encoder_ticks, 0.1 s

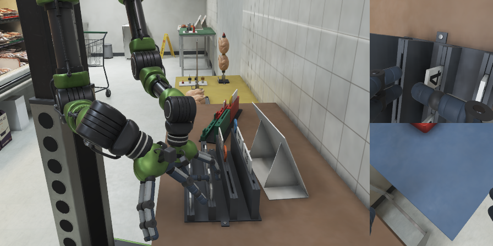R joints 47 1 104 49 -88 63, 493 -503 213, 51 -27 -81, -46 -89 0, 126, tips 0 -75 146, 12 74 147, -12 74 147. L joints -52 25 61 8 -82 68, 479 -204 106, 56 8 -82, -78 -29 -56, 12, tips 0 -12 133, 12 -41 147, -12 -41 147. Torso joints 838. Base. Camera 666 -1011 622, -27 89 -37, 96 28 -2
2583,2062,3234,2604,1045,2770,126,0,-75,146,12,74,147,-12,74,147,1455,2332,2743,2135,1109,2819,12,0,-12,133,12,-41,147,-12,-41,147,838,0,0,2048

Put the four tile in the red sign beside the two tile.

2583,2062,3234,2604,1045,2770,126,0,-75,146,12,74,147,-12,74,147,1456,2334,2725,2135,1125,2816,12,0,-11,133,12,-41,147,-12,-40,147,838,0,0,2048
